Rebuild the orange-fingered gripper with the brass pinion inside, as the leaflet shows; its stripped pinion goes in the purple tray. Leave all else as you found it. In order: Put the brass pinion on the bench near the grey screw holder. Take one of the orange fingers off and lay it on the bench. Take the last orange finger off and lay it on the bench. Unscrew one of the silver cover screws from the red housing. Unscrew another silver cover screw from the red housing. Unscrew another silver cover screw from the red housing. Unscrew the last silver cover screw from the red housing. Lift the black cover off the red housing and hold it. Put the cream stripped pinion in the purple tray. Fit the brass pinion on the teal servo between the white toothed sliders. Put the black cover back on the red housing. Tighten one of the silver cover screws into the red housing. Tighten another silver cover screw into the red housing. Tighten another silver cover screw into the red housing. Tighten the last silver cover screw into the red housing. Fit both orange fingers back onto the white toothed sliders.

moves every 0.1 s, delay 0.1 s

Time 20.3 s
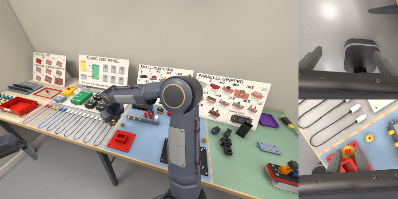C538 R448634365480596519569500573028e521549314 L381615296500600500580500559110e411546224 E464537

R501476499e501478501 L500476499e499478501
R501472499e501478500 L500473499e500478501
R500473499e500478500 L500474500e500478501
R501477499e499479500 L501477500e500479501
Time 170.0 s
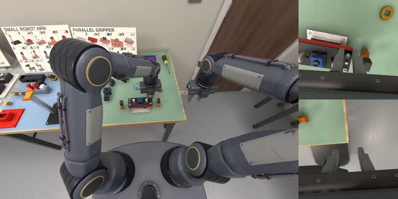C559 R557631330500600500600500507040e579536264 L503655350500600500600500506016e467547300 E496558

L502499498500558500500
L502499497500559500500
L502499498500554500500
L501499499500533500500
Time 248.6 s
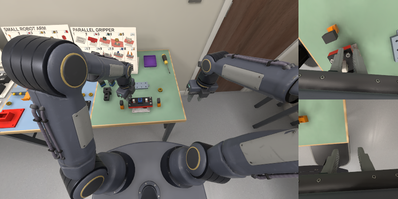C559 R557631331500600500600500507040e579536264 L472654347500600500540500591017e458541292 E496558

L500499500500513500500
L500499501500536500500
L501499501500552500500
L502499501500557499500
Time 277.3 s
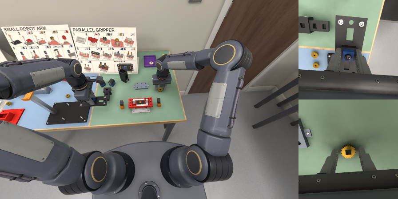C558 R520666378500600500600500508044e565562331 L426637338500600500508500400029e419535273 E496558

hold
R501499499500500500460
R501499499500500500460
R500499499500500500460
R500500500500500500460
hold
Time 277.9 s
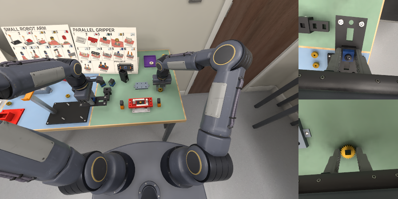C558 R521666378500600500600500508029e565562331 L426637338500600500508500400029e419535273 E496558

hold
R501492499
R501479499
R500465499
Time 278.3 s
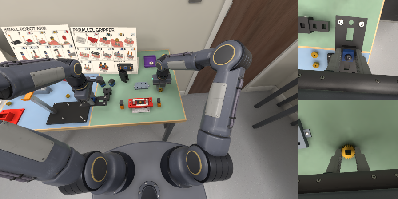C558 R521665378500600499600500507028e565562330 L426637338500600500508500400029e419535273 E496558

R500456499
R497453497e505484484
R494457493
R488467487
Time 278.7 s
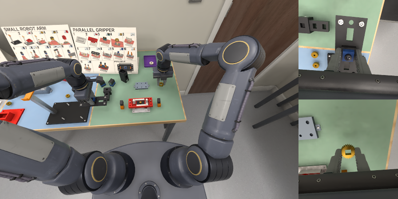C558 R520648377500600500600500508028e566555324 L426637338500600500508500400029e419535273 E496558

R480478479
R472488472
R466494465
R462497461
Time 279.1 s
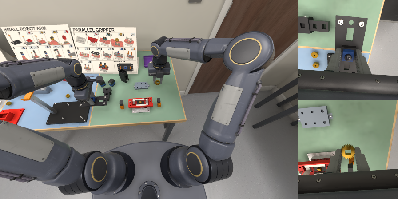C558 R512638369500600500600500508028e564549319 L426637338500600500508500400029e419535273 E496558

R461498460
R464499463
R470501469e486498499
R477508477
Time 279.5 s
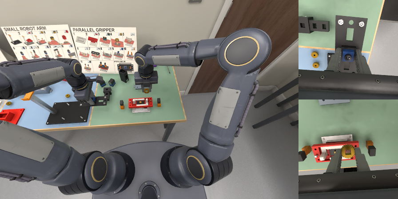C558 R496637353501600500600499507028e556545316 L427637338500600500508500400029e419535274 E496558

R485517484
R492524490
R497525495
R500521498
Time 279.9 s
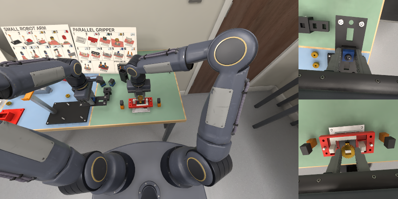C558 R489644346501600500600499507028e551547318 L427637338500600500508500400029e419535274 E496558

R501511500
R501504500
hold
hold
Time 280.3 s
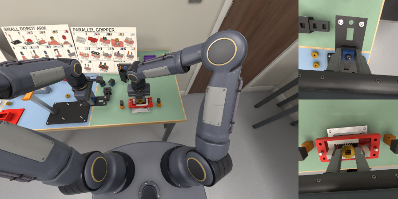C558 R489650346500600500600500508028e549549320 L427637338500600500508500400029e419535273 E496558

hold
R501500499
R501501498
R501502498
R501502499
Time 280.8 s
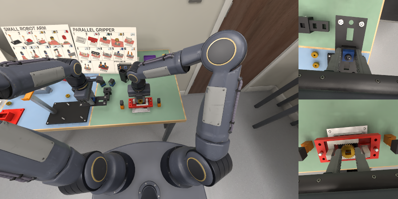C558 R489650346500600500600500507028e549549320 L427637338500600500508500400029e419535273 E496558

R501502500
hold
R500501499
R500501499
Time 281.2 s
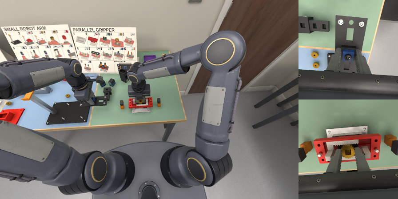C558 R489651346500600500600500507028e549549321 L427637338500600500508500400029e419535273 E496558

R501502499
R501502499
R501502499
R500502499
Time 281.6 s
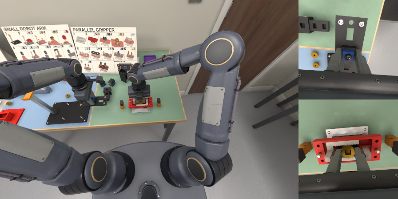C558 R489652346500600500600500508028e549550321 L427637338500600500508500400029e419535273 E496558

R500502499
R501502499
hold
hold
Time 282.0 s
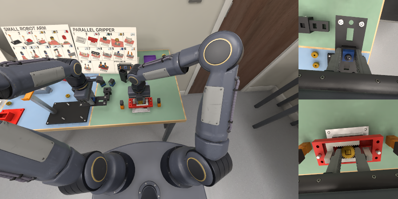C558 R489653346500600500600500508028e548550321 L427637338500600500508500400029e419535273 E496558

hold
R500499499501500500510
R500499499501500500504
R501493499
R501482500
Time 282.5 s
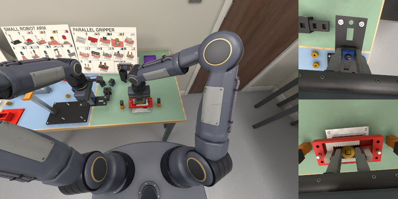C558 R489653346500600500600500508028e548550321 L427637338500600500508500400029e419535273 E496558

R501472500
R501468499
R505470498e513492490 L505499500
R511477497 L514499501
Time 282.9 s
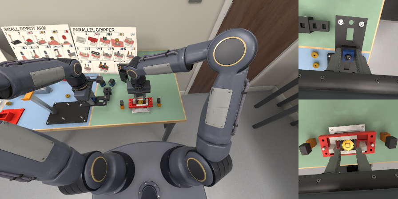C558 R489642346500600501600500508032e551546317 L427637338500600500508500400029e419535273 E496558

R522483496 L527499503
R534488493 L540499504
R544491491 L550499505
R549493490 L554499505
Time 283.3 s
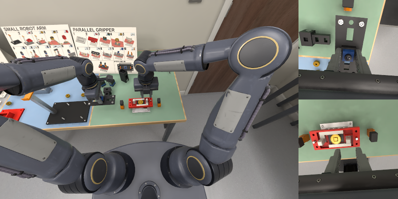C558 R498635338500600501600500507032e557542304 L437637334500600500507500400029e418535271 E496558

R553492490 L556498506
R553492490 L555498506
R554492489 L556499506
R554492489 L557499506
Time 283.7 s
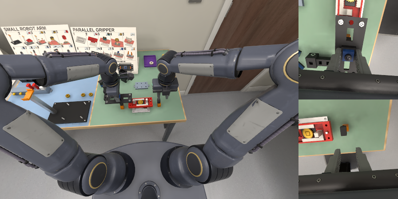C559 R522636337500600501600500507032e573541293 L463640340500600500508500400029e427539283 E496558

R553491489 L552499505
R552491490 L546499505e526504518
R547492490 L536504504
R537494492 L522511502
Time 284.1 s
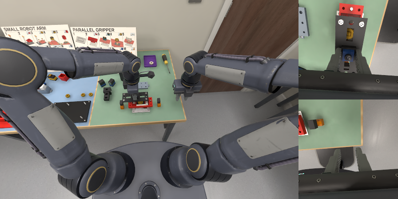C559 R545632333500600501600500507032e579537274 L484641343499600500507500400029e438541293 E496558

R527496494 L511513500
R520497496 L504509500
R513497497
R507498498
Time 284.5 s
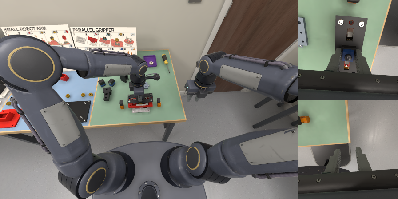C559 R556631330500600500600500507032e579536265 L489645343500600500507500400029e443543297 E496558

R503499499
R501499499 L499500499
hold
hold
hold
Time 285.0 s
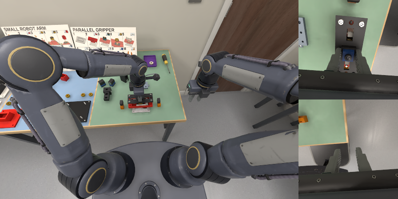C559 R557630330500600500600500507032e579536264 L489645343500600500507500400029e443543297 E496558

hold
hold
R499500499 L498499499
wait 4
L500501499
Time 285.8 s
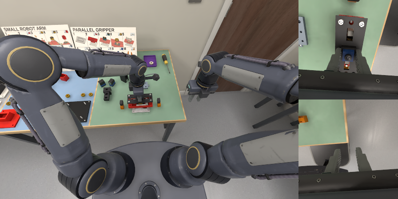C559 R557631330500600500600500507032e579536264 L488645343500600500507500400029e442543297 E496558

L499503498
L499505498
L499505499
L499505499
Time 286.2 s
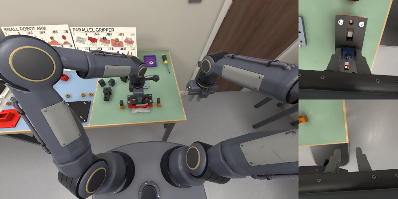C559 R557631330500600500600500507032e579536264 L488647343500600500507500400029e443543298 E496558

L500504499
L500504499
L500504500
L499504500
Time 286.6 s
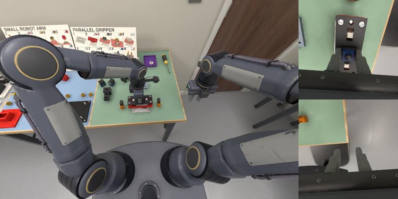C559 R557631330500600500600500507032e579536264 L488649343500600500507500400029e443544299 E496558

L499505499
L500505499
L500505499
L500504499
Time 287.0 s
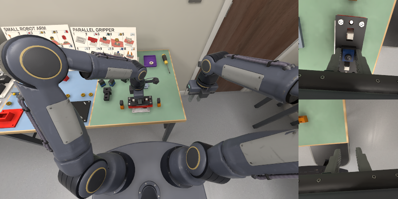C559 R557631330500600500600500507032e579536264 L488652343500600500508500400029e444545300 E496558

L499504499
L499504499
L500504499
L500502499
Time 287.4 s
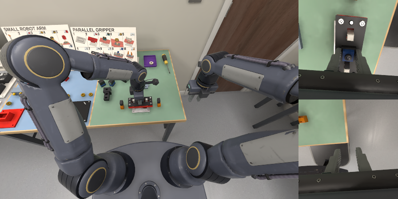C559 R557631330500600500600500507032e579536264 L488654343500600500508500400029e444545301 E496558

hold
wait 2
L500500499500500500511
hold
hold
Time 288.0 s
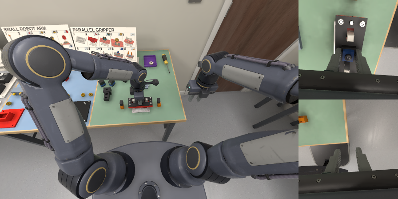C559 R557631330500600500600500507032e579536264 L488654343500600500507500400029e444546301 E496558

hold
hold
hold
L499493499501495500500
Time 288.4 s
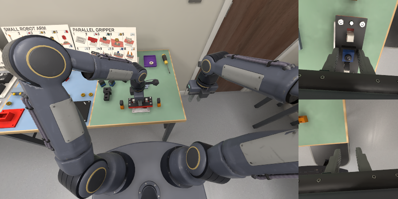C559 R557631330500600500600500507032e579536264 L488654343500600500507500400040e444546302 E496558

L499482499501487500500
L501476498500474500500
L505480498500460500500
L510487497500450500500
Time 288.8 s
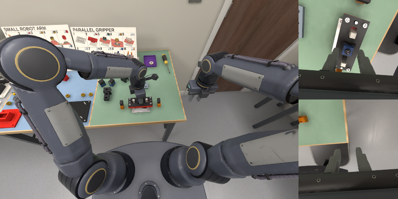C559 R557631330500600500600500507032e579536264 L489648343500600500535500406040e444543298 E496558

L514495495500446500500
L516499495500445499500
L517500495500444499500
L517499494500444500500
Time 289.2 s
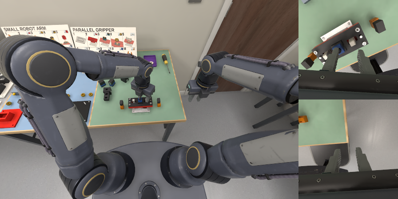C559 R557631330500600500600500507032e579536264 L495646341500600500591500459040e452541293 E496558

L517499494500444500500
L517500494500443500500
L516500494500444500500
L513500495500456500500
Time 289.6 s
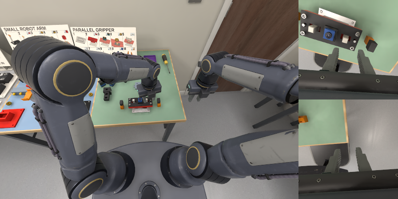C559 R557631330500600500600500507032e579536264 L502646339500600500592500540040e463540290 E496558

L507499497500476499500
hold
L499499499501499500500
hold
